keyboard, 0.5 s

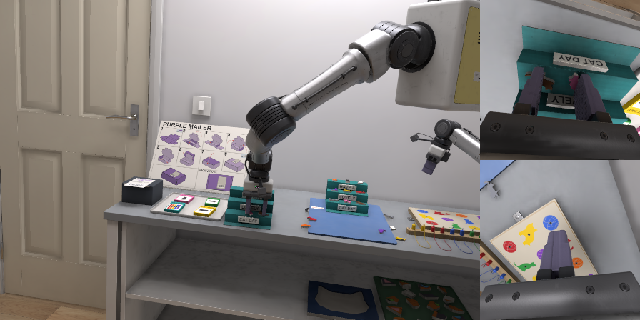R 760 313 1658, -24 96 13, 51 1 86, 0. L 86 438 1397, 0 100 5, -99 0 12, 42. Base. Camera 1250, 1 19 98, 100 -7 0

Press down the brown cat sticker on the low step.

L> d1 r13 z4
